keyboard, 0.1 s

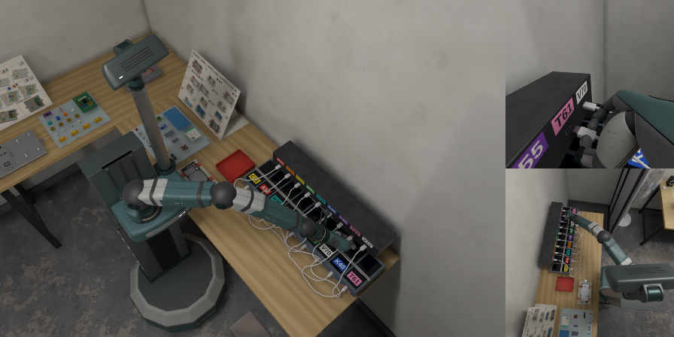R 353 1586 735, 54 72 44, 63 1 -78, 4, tips 19 33 107, 18 59 108, 6 45 62. Base. Camera 1703, -2 82 57, 100 3 0

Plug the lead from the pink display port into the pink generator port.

> x4 thumb 0 -1 1 index 0 1 1
